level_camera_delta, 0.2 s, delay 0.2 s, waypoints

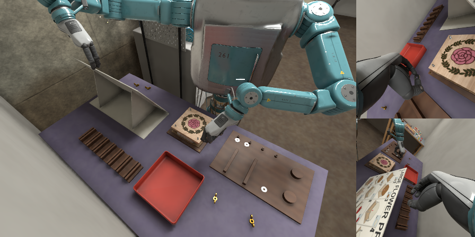R -312 332 544, -1 100 0, 62 0 -78, 19, tips 15 30 124, 21 64 126, 4 64 125. L 115 573 364, 0 100 0, 85 0 52, 6, tips 18 -31 107, 18 -60 108, 6 -44 65. Base. Camera 656, -3 77 64, 100 3 0

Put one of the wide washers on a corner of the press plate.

R499501500500500500501t500500500i500500500m500500500 L460505526500513501494t500497498i501504498m500500500
